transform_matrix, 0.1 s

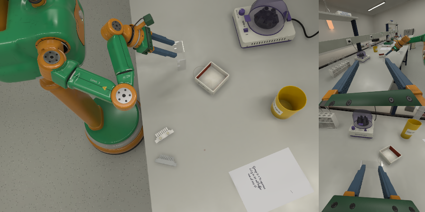R 414 -88 97, 74 1 -67, 2 -100 0, 38. L 271 348 255, 62 -78 -7, -78 -62 -4, 80. Camera 382 -607 914, -4 36 -93, 99 -12 -9
right matrix: 0.673 0.016 0.739 0.414 0.008 -1.000 0.013 -0.088 0.740 -0.003 -0.673 0.097; gripper: 0.038
left matrix: 0.009 -0.784 0.620 0.271 -0.082 -0.619 -0.781 0.348 0.997 -0.043 -0.070 0.255; gripper: 0.080

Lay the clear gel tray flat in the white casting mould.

right matrix: 0.674 0.018 0.738 0.415 0.009 -1.000 0.015 -0.088 0.739 -0.003 -0.674 0.092
left matrix: 0.008 -0.784 0.620 0.271 -0.082 -0.619 -0.781 0.348 0.997 -0.044 -0.070 0.255
